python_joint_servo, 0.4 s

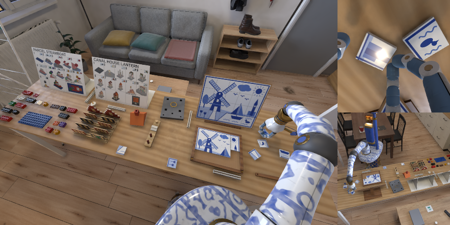R joints 0 70 15 51 -18 60 -140, 687 64 35, 2 -1 -100, -90 45 -2, 40, tips 0 -71 146, 6 2 146, -6 2 146. Torso joints 534. Base. Head 45 54. Camera -8 203 789, 42 42 -81, 71 -71 0
arm.servo_j([0.004, 1.227, 0.266, 0.887, -0.307, 1.043, -2.438])
arm.gripper.move(0.040)
arm.move_thumb(0.000, -0.071, 0.146)
arm.move_index(0.006, 0.002, 0.146)
arm.move_middle(-0.006, 0.002, 0.146)
torso.move(0.534)
base.move(0.000, 0.000, 0.000)
head.move(0.785, 0.936)

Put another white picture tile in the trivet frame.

arm.servo_j([-0.019, 1.261, 0.264, 0.868, -0.311, 1.027, -2.419])
arm.gripper.move(0.025)
arm.move_thumb(0.000, -0.071, 0.147)
arm.move_index(0.002, 0.001, 0.144)
arm.move_middle(-0.002, 0.001, 0.144)
